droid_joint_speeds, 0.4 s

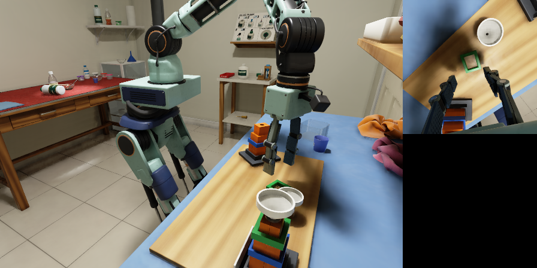R joints -6 55 -51 93 48 57 -31, 505 -248 84, -2 -1 -100, -49 -87 2, 65. Torso joints 375. Camera 547 -771 369, -40 83 -39, 90 43 -2

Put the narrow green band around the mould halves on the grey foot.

[0.12, 0.18, 0.05, -0.18, 0.08, 0.01, -0.10, 0.53, 0.000]
